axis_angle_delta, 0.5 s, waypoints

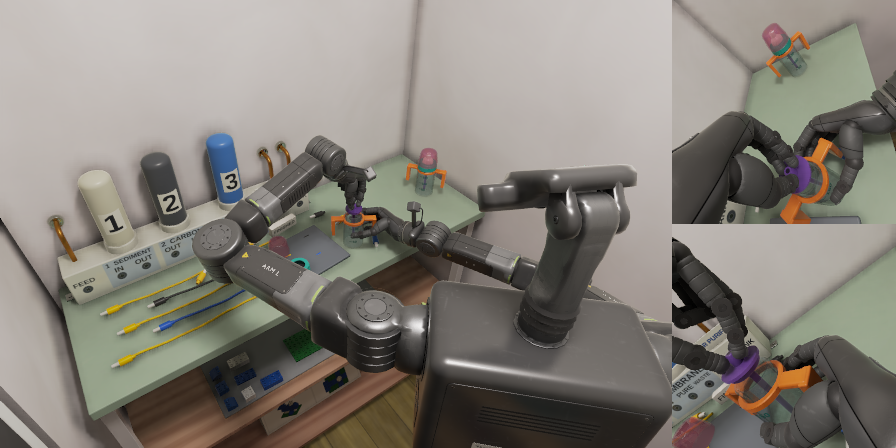R 521 329 917, -19 94 -30, 98 20 0, 50, tips 15 12 124, 21 77 125, 5 77 125, -12 76 122, -28 73 109. L 516 334 1000, 0 0 -100, -94 34 0, 4, tips 15 -37 125, 24 -56 126, 7 -56 125, -10 -41 60, -21 -41 54. Base. Camera -383 198 1703, 75 15 -65, 19 -98 -1

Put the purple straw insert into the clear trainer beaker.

right position: 0.0 0.0 0.0; rotation: 0.40 0.89 0.23 0.1; gripper: 3.5; thumb: 0.0 2.5 -0.4; index: -0.1 -1.1 -0.2; middle: 0.0 -0.9 -0.2; ring: 0.0 -0.4 -0.1; little: 0.0 0.0 0.0
left position: -0.1 0.1 -0.4; rotation: -0.66 -0.47 0.59 0.1; gripper: 0.0; thumb: 0.1 -0.7 -0.3; index: -0.1 0.4 -0.1; middle: 0.0 0.2 -0.1; ring: 0.0 0.0 0.0; little: 0.0 0.0 0.0
base: 0.0 0.0 0.0
